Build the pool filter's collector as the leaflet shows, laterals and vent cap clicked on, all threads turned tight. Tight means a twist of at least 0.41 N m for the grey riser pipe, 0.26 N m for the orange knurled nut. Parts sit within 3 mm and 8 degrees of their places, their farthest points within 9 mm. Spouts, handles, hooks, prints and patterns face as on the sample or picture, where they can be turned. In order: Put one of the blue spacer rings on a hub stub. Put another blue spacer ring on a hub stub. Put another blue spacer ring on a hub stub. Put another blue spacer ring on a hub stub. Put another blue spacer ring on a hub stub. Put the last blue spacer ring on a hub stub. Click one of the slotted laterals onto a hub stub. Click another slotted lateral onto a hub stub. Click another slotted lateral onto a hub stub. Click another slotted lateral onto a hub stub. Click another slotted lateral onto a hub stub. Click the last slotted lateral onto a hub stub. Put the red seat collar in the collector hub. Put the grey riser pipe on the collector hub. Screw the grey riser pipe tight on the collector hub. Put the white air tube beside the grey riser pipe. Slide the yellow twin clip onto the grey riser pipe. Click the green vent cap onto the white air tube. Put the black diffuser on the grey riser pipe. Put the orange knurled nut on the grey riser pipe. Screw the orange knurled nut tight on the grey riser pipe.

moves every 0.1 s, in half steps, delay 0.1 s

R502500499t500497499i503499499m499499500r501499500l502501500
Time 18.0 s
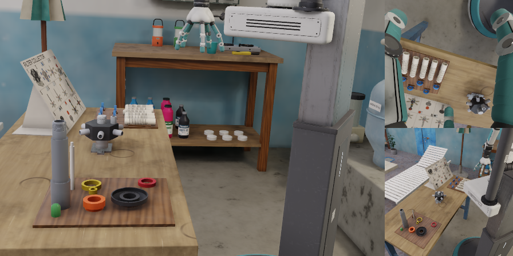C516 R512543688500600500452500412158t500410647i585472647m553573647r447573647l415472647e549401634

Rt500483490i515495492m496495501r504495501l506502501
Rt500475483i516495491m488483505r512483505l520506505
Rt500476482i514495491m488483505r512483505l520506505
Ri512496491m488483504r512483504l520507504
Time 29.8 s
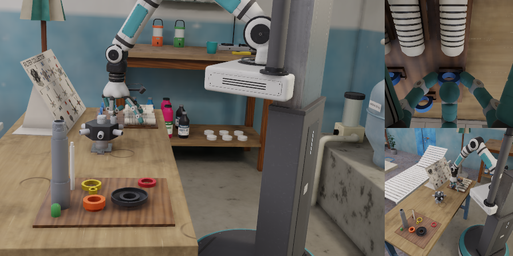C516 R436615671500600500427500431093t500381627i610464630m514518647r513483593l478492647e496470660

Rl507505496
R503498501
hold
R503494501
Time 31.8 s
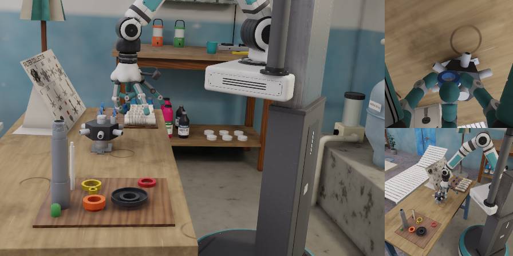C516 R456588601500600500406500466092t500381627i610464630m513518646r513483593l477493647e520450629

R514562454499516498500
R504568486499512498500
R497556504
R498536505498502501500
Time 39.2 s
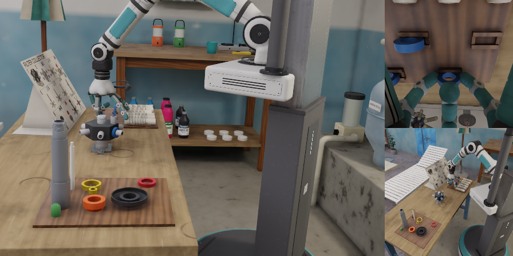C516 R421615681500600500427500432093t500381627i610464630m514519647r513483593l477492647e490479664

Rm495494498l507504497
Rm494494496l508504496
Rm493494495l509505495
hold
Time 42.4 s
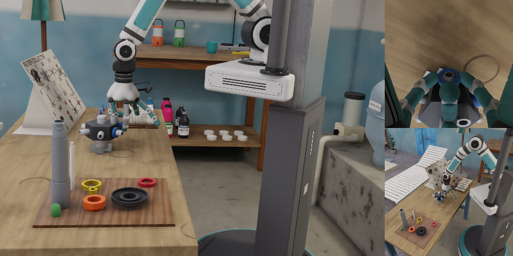C516 R450605614500600500471500404093t500381627i610464630m515518647r513483593l479492647e507458630

R491496491
hold
hold
Rm505506500l493498500
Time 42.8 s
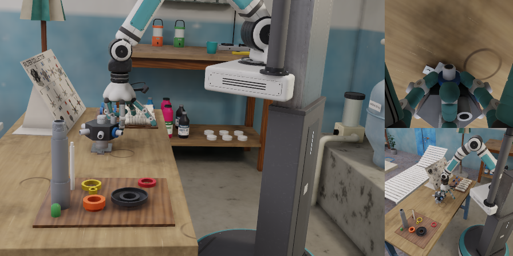C516 R448605612500600500471500404093t500381627i610464630m515518647r513483593l479492647e506460629

Rm505507499l491497499
Rm505507499
R503498501l494498500
Rm500502501l499500501
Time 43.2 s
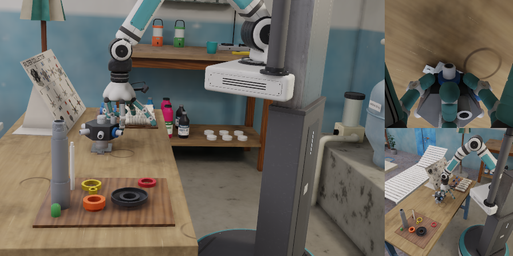C516 R448604612500600500471500404098t500381627i610464630m519524646r513483593l471490646e506460629

Rm499500501
hold
Rm499499500
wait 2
R507480505
R511460512
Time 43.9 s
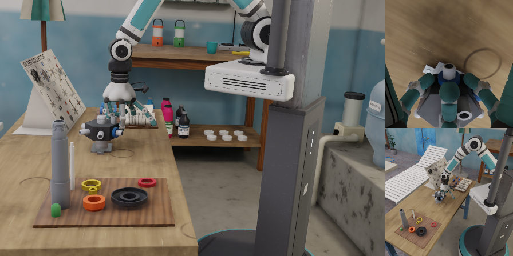C516 R448604612500600500471500404098t500381627i610464630m519525647r513483593l471490647e506460629

R506448533500504500500
R496450556500510500500
R487474585500516500500
R480502606500520500500
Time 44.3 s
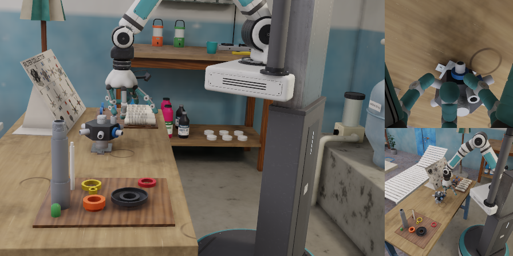C516 R448594621500600500466500406098t500381627i610464630m519525647r513483593l471490647e512454634

R478518619500522500500
R479520621500522500500
R480518618500522500500
R480518618503522501500
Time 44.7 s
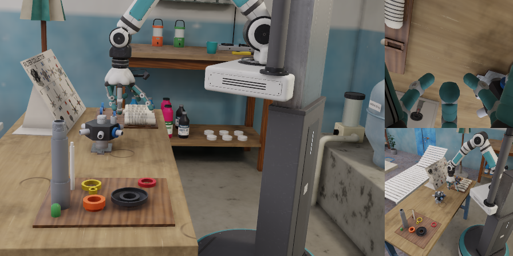C516 R443598646500600499452499413098t500381627i610464630m519525647r513483593l471490647e508456645

R480518618503522501500
R480516618503522501500
R480516615500520500500
R481516608500520500500
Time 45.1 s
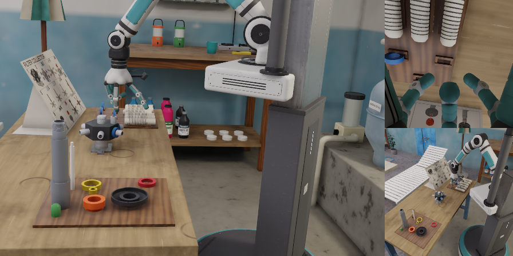C516 R438602672500600500438500422098t500381627i610464630m519525647r513483593l471490647e503461658

R482514594503518501500
R486510576503514501500
R493508554501510502500
R497504536501506502500
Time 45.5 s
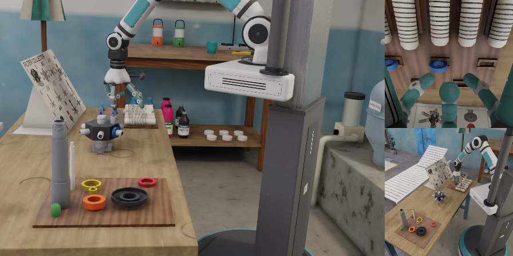C516 R434606691500600500429500430098t500381627i610464630m519525647r513483593l471490647e500468668

R499500519
R500498504500502500500
hold
hold
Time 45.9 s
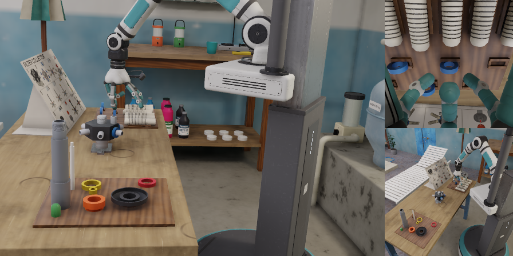C516 R433606694500600500427500432098t500381627i610464630m519525647r513483593l471490647e499469670

R503510501
R503522501
R503530501
R503530501
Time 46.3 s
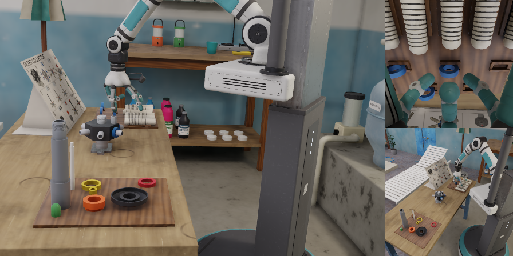C516 R433609694500600500427500432098t500381627i610464630m519525647r513483593l471490647e498471671

R503526501
R502518499
R502508499
hold
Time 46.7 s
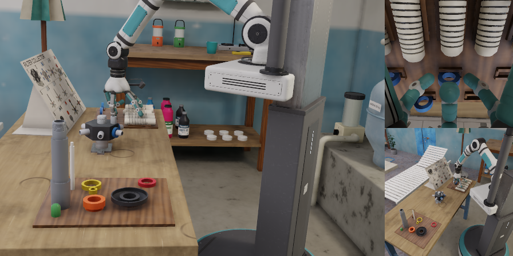C516 R433615694500600500427500432098t500381627i610464630m519525647r513483593l471490647e496474672

hold
Rm495493500l508503500
hold
hold
hold
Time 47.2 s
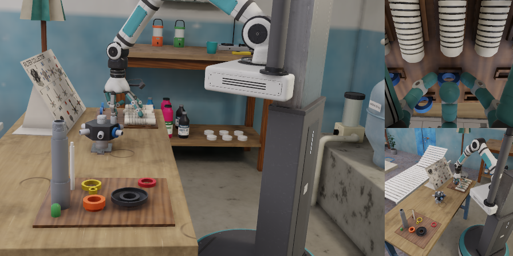C516 R433615694500600500427500432094t500381627i610464630m515520647r513483593l477492647e496475672

R503498501m497498499l503502499
Rm495497498l504502498
Rm494496497l506503497
Rm493495497l507504496
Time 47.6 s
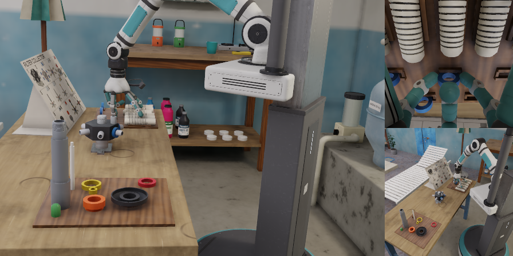C516 R433615694500600500427500432093t500381627i610464630m514519647r513483593l477492647e496474672

Rm493495496l508504496
Rm493494496l508505495
hold
hold
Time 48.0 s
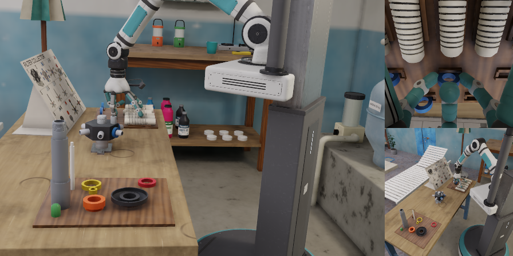C516 R433615694500600500427500432093t500381627i610464630m513519647r513483593l478492647e496474672

R503478501
R503456494501502502500
R504442466501512502500
R505440434500524500500
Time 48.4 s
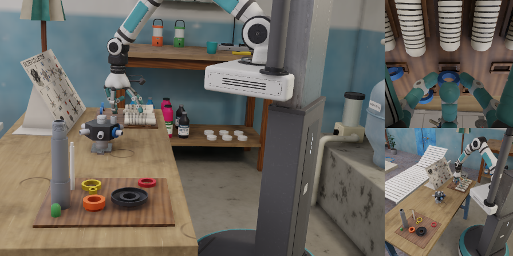C516 R434609693499600500426500433093t500381627i610464630m513519647r513483593l478492646e498471671

R505442409499532498500
R507446396499536498500
R507446391500538500500
R508446393500540500500
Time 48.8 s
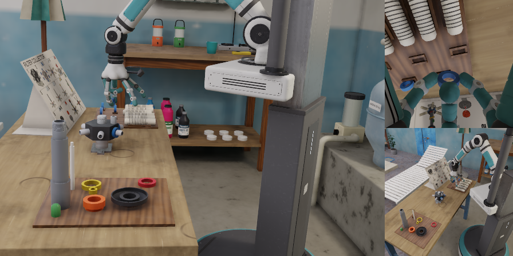C516 R434597672500600501412500453093t500381627i610464630m513519647r513483593l478492646e503462660

R506446394498540501500
R505448392498540501500
R506452390497540499500
R508460389497540499500
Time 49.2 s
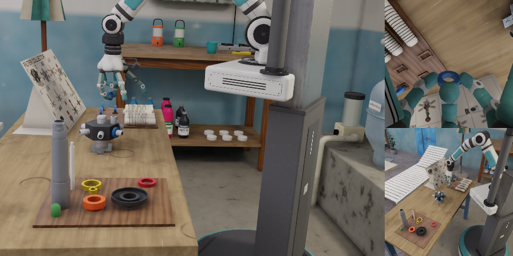C516 R435586649499600501402500482093t500381627i610464630m513519647r513483593l478492646e510454648

R508472384500540500500
R509484382500540500500
R509498382498540501500
R507508383498540501500
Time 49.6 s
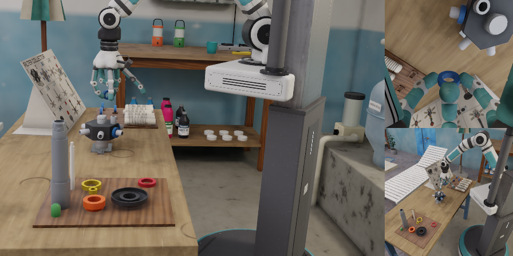C516 R437581620500600501401499516093t500381627i610464630m513519647r513483593l478492646e513452635

R507512383497540499500
R507512383497538499500
R507516383498540501500
R509522386498542501500
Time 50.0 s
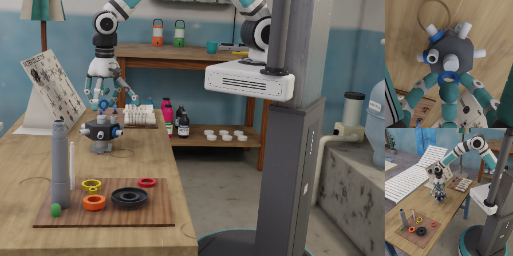C516 R438584597500600501408500540093t500381627i610464630m513519647r513483593l478492646e512456627

R507540403498542501500
R504558427498540501500
R502568462498534501500
R502568492498524501500
